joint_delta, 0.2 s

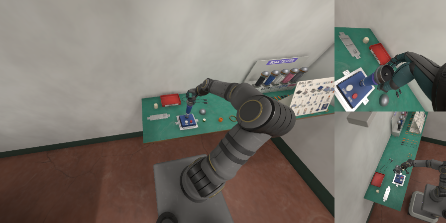R joints 70 27 57 107 -4 26 -34, 513 -111 1018, -1 -1 -100, 97 24 -1, 59, tips 12 4 105, 20 75 106, 6 75 106. Torso joints 591. Base. Camera 14 145 1557, 62 -12 -78, -18 -98 0

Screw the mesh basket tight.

R533661582378458683246499t500500500i500500500m500500500 B500500500
